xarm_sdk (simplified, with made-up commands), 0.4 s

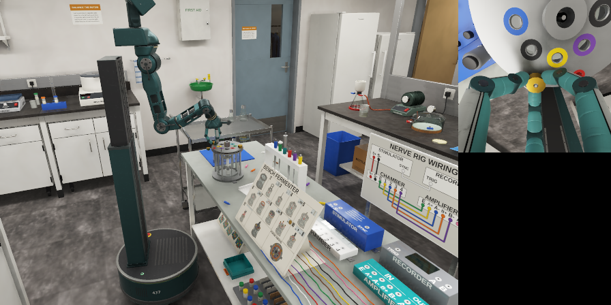R 407 -7 205, 1 0 -100, -69 -72 0, 18, tips 0 -17 151, 16 9 152, -13 8 152. Base. Camera 251 -1790 875, 12 92 -38, 99 -14 -2
arm.set_servo_cartesian([407.4, -7.5, 204.9, -179.8, -0.2, -43.5])
arm.set_gripper_position(101)
arm.move_thumb(0.0, -16.7, 150.8)
arm.move_index(16.4, 9.5, 151.9)
arm.move_middle(-13.5, 7.8, 151.6)
base.move(0.0, 0.0, 0.0)

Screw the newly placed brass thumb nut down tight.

arm.set_servo_cartesian([407.3, -8.4, 205.8, -179.9, -0.1, -60.6])
arm.set_gripper_position(166)
arm.move_thumb(0.0, 13.1, 131.0)
arm.move_index(-23.6, -13.2, 116.1)
arm.move_middle(24.4, -14.2, 116.8)
base.move(-0.1, 0.0, 0.0)
